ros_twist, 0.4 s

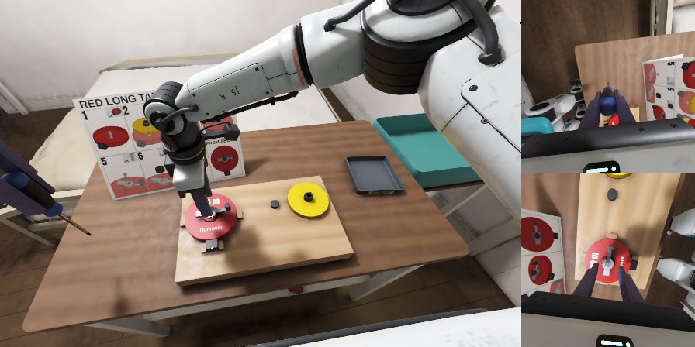R 440 80 908, 0 0 -100, -100 -2 0, 45. L 396 336 1045, 0 0 -100, 100 5 0, 29. Base. Head -8 50. Camera 146 -11 1348, 64 -9 -77, -14 -99 0

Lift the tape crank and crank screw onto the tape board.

right_twist: {linear: {x: -0.001, y: 0.001, z: -0.065}, angular: {x: 0.02, y: -0.02, z: 0.00}}
right_gripper: {position: 0.045}
left_twist: {linear: {x: 0.000, y: 0.000, z: 0.000}, angular: {x: 0.00, y: 0.00, z: 0.00}}
left_gripper: {position: 0.021}
cmd_vel: {linear: {x: 0.000, y: 0.000}, angular: {z: 0.000}}
head: {pan: 0.00, tilt: 0.00}
